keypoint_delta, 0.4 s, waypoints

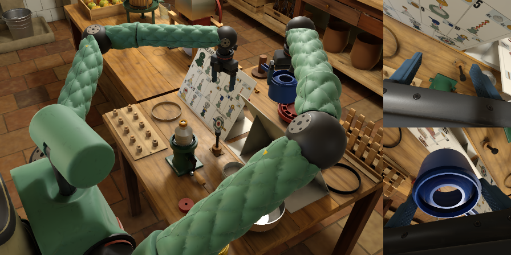R 325 703 1077, -1 98 21, -100 0 -5, 103. L 131 860 1292, 0 100 0, 71 0 -71, 84. Base. Camera 1112, 0 65 76, 100 0 0

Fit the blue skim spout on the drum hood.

R355473490488501500508500501 L500500500500501500500500500 B500500500
